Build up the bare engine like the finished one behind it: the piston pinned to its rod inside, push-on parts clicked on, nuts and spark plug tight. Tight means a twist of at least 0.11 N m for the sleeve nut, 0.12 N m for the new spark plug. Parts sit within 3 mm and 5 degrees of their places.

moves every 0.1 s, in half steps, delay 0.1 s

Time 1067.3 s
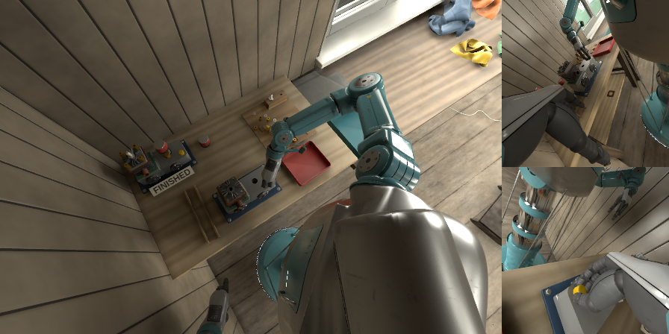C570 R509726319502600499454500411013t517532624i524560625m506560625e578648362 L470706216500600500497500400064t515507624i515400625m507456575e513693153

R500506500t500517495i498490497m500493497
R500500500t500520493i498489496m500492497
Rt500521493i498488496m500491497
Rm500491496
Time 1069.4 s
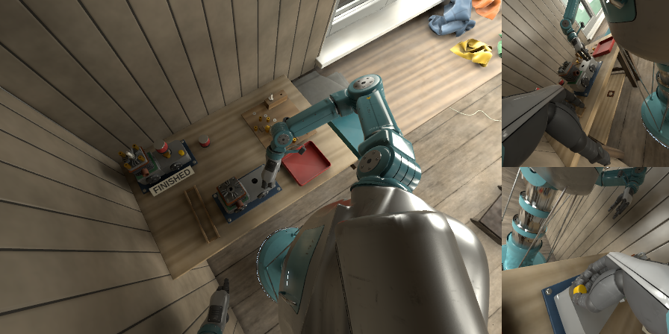C570 R509727319503600499455500411012t517531624i524558625m506559624e577649362 L471706216500600500497500400064t515507624i515400625m507456575e513693153

R499514504
R499508504
R498504503
R498502503
R498502503
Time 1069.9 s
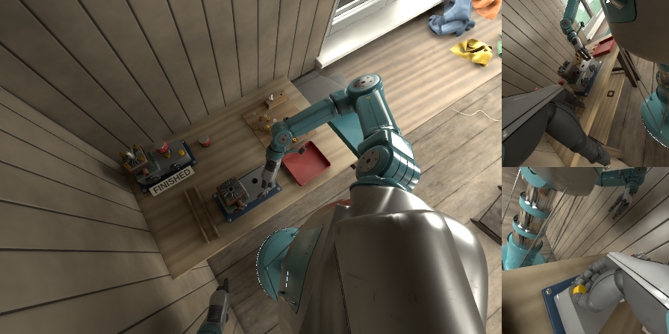C570 R509726319503600499455500411012t517532624i524559625m506559624e577649362 L471706216500600500497500400064t515507624i515400625m507456575e513693153

hold
R498502503
hold
hold
R500500500
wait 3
Rt500513496i498493498m500494498
Rt500502500i500499500m500499500
Rt500499500i500501500m500501500
Rt500499500i500501500m500502500
Rt500498500i500502500m500502500
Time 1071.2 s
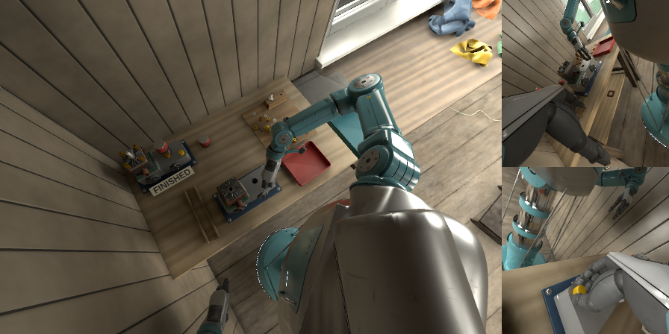C570 R509726319503600499455500411015t517530624i525560626m506561625e577649362 L470706216500600500497500400064t515507624i515400625m507456575e513693153

Rt500498500i500502500m500503500
Rt499493500i500510499m500507500
Rt499492500i499511499m500509500
Rt499495500i499508500
Rt499498500
